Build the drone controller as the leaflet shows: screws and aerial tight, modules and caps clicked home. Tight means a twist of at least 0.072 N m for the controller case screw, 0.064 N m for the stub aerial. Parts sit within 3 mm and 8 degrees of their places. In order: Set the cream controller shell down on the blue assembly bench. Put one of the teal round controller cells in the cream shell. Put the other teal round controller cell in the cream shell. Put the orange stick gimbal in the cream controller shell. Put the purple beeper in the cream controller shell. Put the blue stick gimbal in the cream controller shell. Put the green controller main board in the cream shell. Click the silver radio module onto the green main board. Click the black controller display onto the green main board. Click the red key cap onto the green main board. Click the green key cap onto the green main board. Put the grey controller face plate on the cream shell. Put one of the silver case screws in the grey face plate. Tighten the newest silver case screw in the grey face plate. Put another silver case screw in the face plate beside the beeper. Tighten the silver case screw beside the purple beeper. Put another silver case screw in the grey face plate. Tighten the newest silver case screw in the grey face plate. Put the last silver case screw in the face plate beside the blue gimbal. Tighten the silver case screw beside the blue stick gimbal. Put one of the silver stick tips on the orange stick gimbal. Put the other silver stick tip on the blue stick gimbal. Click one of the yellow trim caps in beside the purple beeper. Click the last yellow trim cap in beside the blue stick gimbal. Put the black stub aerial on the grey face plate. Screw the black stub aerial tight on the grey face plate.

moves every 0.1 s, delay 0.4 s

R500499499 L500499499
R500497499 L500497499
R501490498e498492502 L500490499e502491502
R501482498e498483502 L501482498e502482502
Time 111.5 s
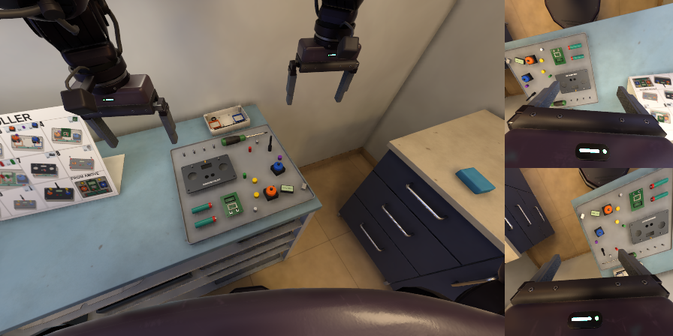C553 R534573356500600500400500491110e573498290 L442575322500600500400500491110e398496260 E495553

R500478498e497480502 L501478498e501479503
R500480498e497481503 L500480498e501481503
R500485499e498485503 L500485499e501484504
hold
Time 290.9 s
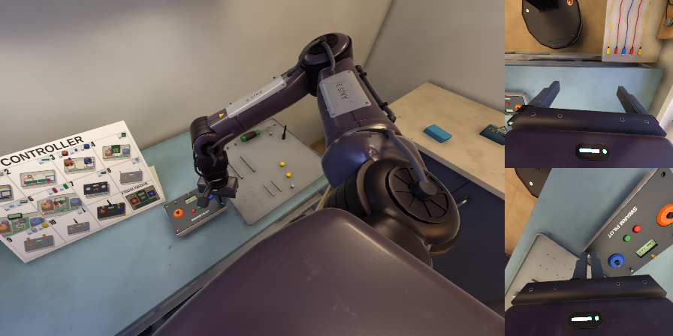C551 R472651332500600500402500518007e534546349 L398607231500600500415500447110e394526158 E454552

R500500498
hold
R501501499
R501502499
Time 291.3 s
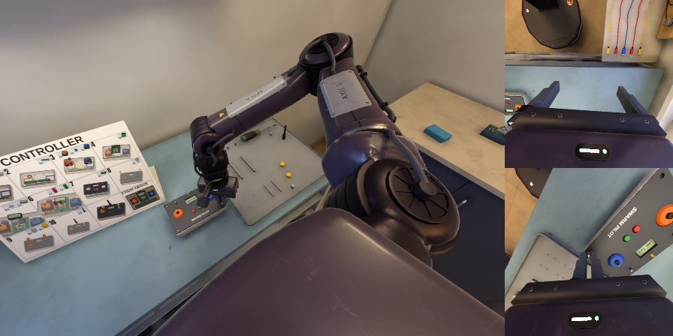C551 R472651331500600500402500518007e534545349 L398607231500600500415500447110e394526158 E454552

hold
hold
hold
hold
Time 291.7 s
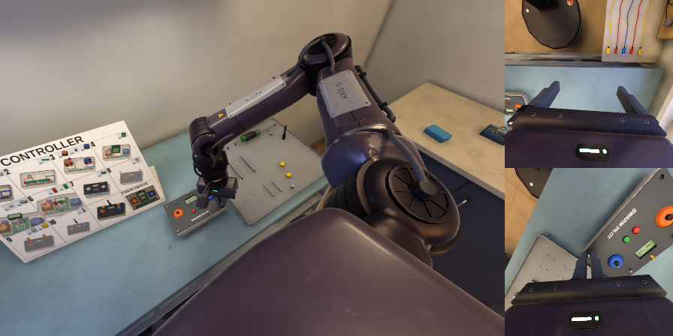C551 R472651331500600500402500518007e534546349 L398607231500600500415500447110e394526158 E454552

hold
hold
hold
R501500500
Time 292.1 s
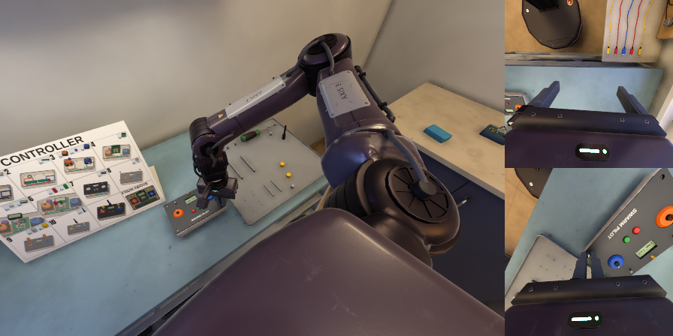C551 R471651331500600500402500518007e534546349 L398607231500600500415500447110e394526158 E454552

R501498500
hold
hold
R502499500
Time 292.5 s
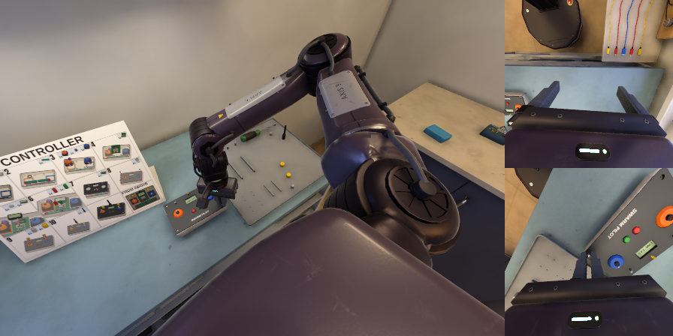C551 R471651331500600500402500518007e534546349 L398607231500600500415500447110e394526158 E454552

hold
R502500500
hold
R501501500
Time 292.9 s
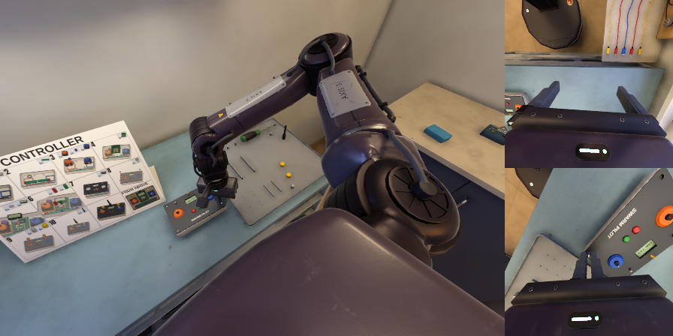C551 R472651331500600500402500518007e534546349 L398607231500600500415500447110e394526158 E454552

R501502500
hold
hold
hold
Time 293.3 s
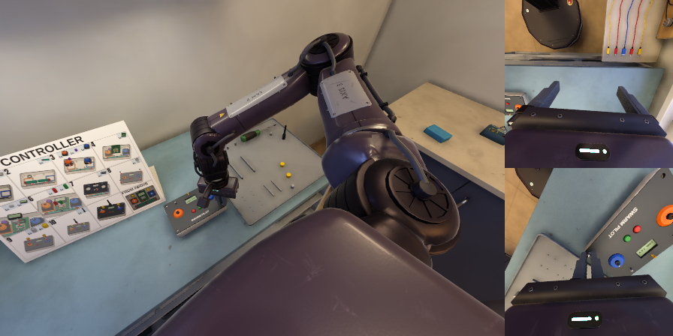C551 R472651331500600500402500518007e534546349 L398607231500600500415500447110e394526158 E454552

hold
hold
hold
R501500499
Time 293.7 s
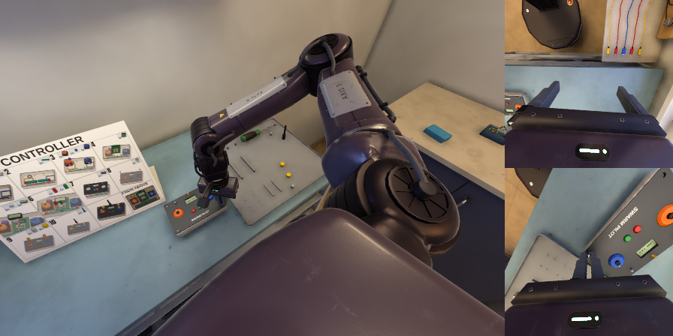C551 R472651331500600500402500518007e534546349 L398607231500600500415500447110e394526158 E454552

R501498499
hold
hold
R500499500
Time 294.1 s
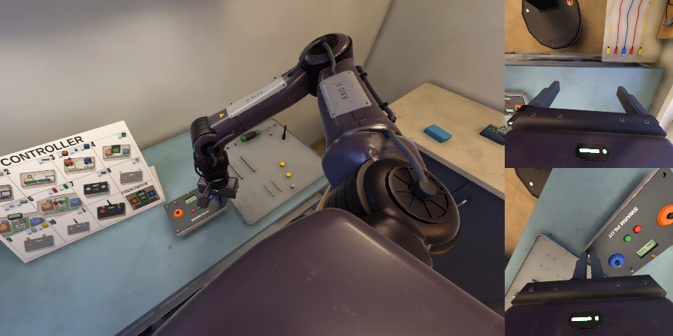C551 R472651331500600500402500518007e534546349 L398607231500600500415500447110e394526158 E454552

R498499501
hold
hold
R501501499
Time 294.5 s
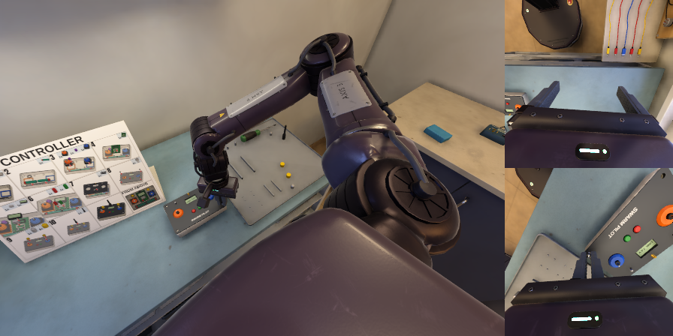C551 R472651331500600500402500518007e534546349 L398607231500600500415500447110e394526158 E454552

R501503499
hold
hold
hold
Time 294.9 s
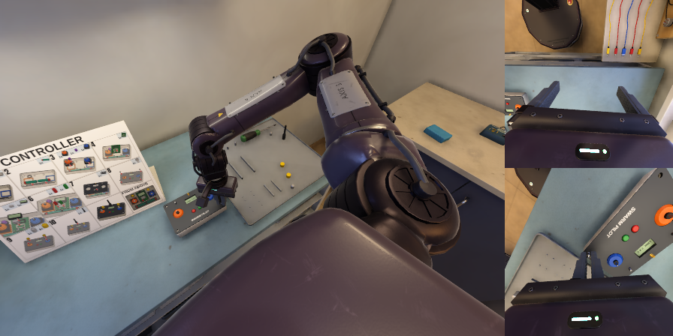C551 R471650332500600500402500518007e534546349 L398607231500600500415500447110e394526158 E454552

hold
hold
hold
hold
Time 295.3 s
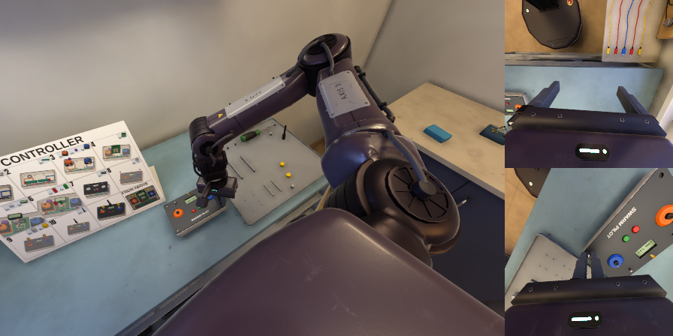C551 R471651332500600500402500518007e533546349 L398607231500600500415500447110e394526158 E454552

R501500500
R501498500
hold
R501499499500499500500
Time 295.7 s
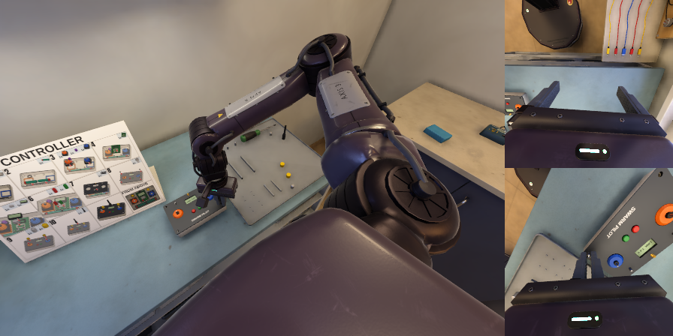C551 R471651332500600500402500518007e534546349 L398607231500600500415500447110e394526158 E454552

R502499498
R503499498
hold
hold
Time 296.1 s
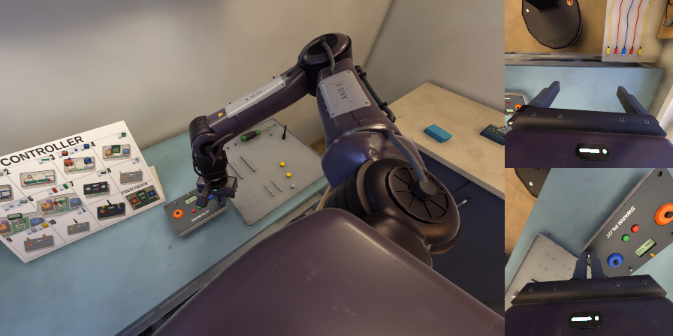C551 R471651332500600500402500518007e534546349 L398607231500600500415500447110e394526158 E454552

R501501500
R501503499
R501502499
hold
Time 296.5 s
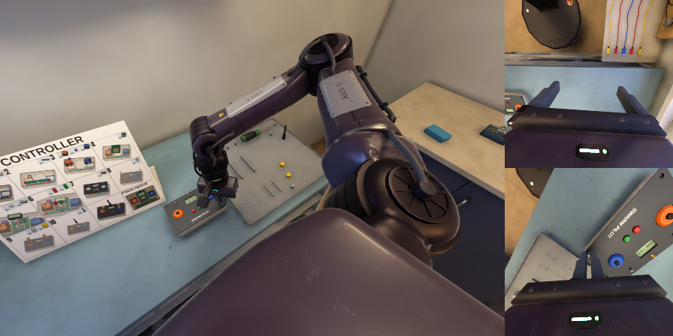C551 R472651331500600500402500517007e534546349 L398607231500600500415500447110e394526158 E454552

hold
hold
hold
hold
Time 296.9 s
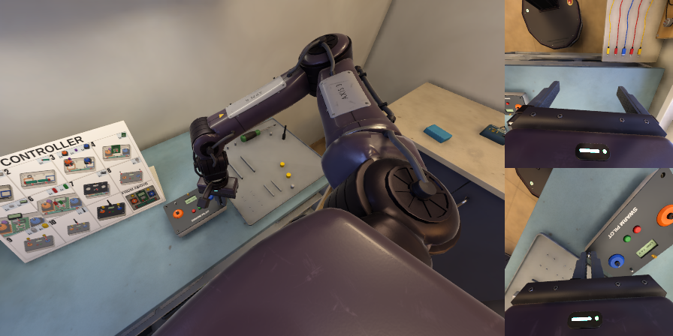C551 R472651331500600500402500517007e534546349 L398607231500600500415500447110e394526158 E454552

hold
R501500499
R501498499
hold
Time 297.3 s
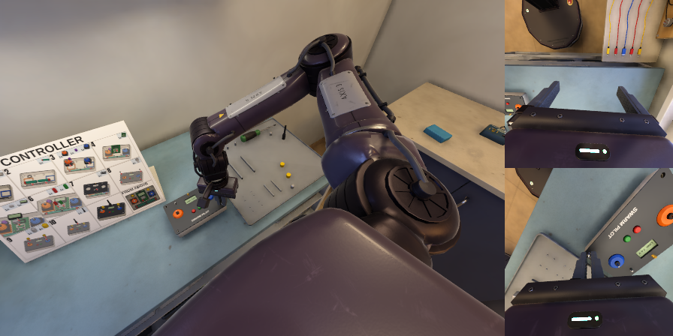C551 R472651331500600500402500517007e534546349 L398607231500600500415500447110e394526158 E454552

R501499500500499500500
R500499501
R499499501
R499499501
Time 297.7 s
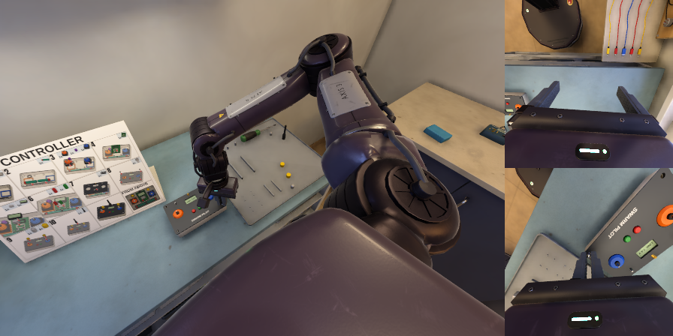C551 R472651331500600500402500517007e534546349 L398607231500600500415500447110e394526158 E454552

R500500500
R501501499
R501502499
R501502500
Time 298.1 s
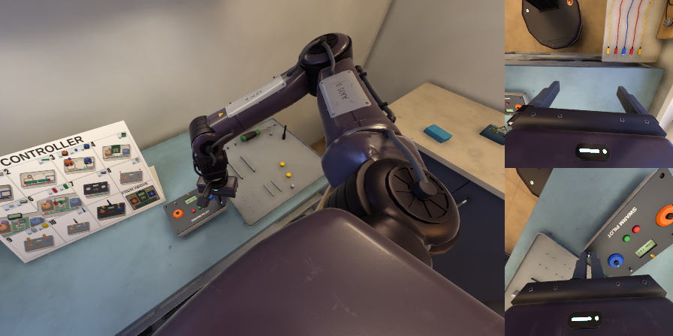C551 R471651332500600500401500516007e534546349 L398607231500600500415500447110e394526158 E454552

hold
hold
hold
hold
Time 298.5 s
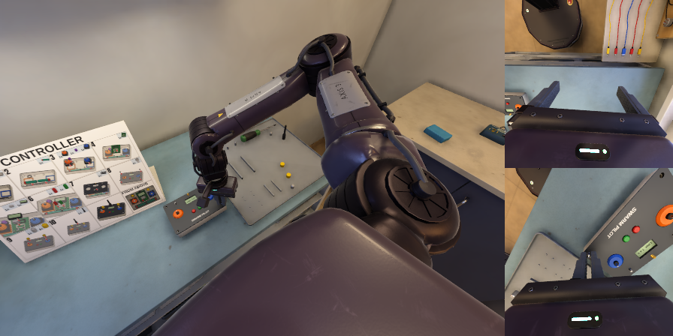C551 R471651332500600500401500516007e534546349 L398607231500600500415500447110e394526158 E454552

hold
hold
hold
R501500500
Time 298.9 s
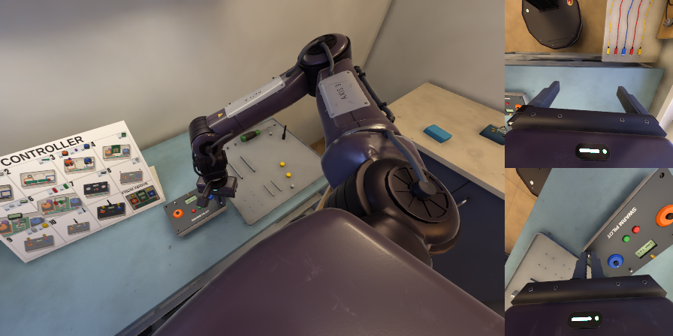C551 R471651332500600499401500516007e533546349 L398607231500600500415500447110e394526159 E454552

R501498500
hold
hold
R502499498
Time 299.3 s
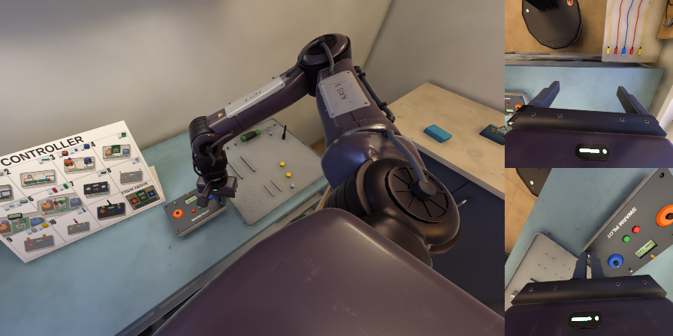C551 R471651332500600499401500516007e533546350 L398607231500600500415500447110e394526159 E454552

R503499497
hold
hold
R501501500
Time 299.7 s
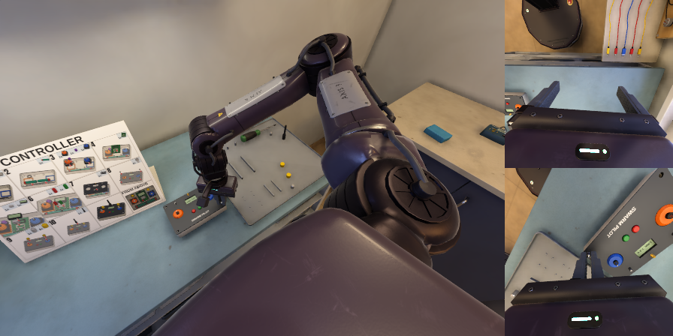C551 R471651332500600499401500516007e534546349 L398607230500600500415500447110e394526158 E454552

R501503500
hold
hold
hold
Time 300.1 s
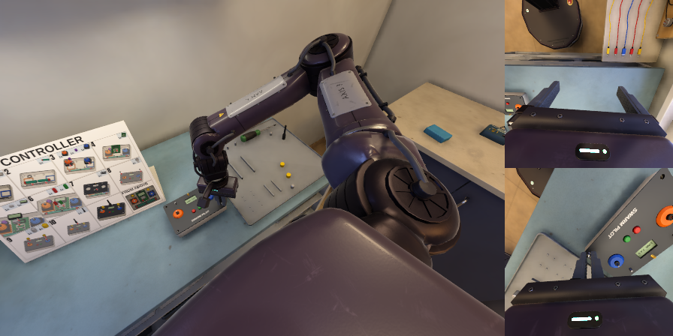C551 R472650331500600500401500516007e534546349 L398607231500600500415500447110e394526158 E454552

hold
hold
hold
R501500499
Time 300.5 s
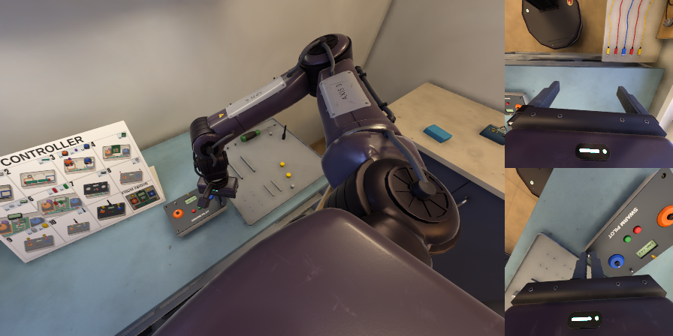C551 R472651331500600500401500516007e534546349 L398607231500600500415500447110e394526158 E454552

R501498499
hold
hold
R500499501
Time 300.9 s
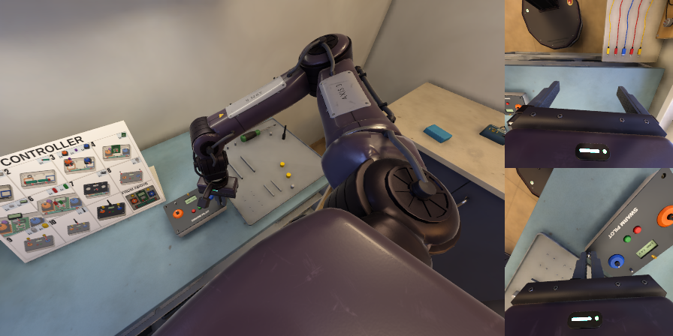C551 R472651331500600500401500516007e534546349 L398607231500600500415500447110e394526158 E454552

R499499502
hold
R500500500
R501501499
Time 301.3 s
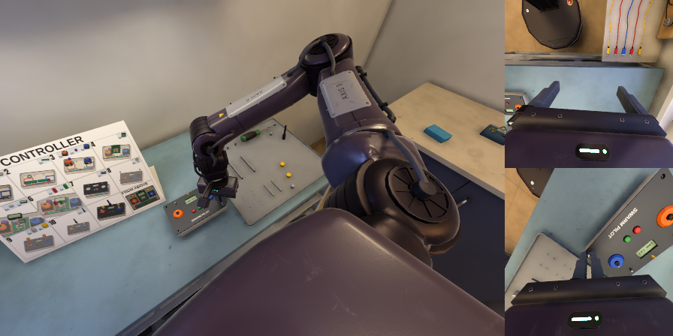C551 R472651331500600500401500516007e534546349 L398607230500600500415500447110e394526158 E454552

R501502499
R501502500
hold
hold
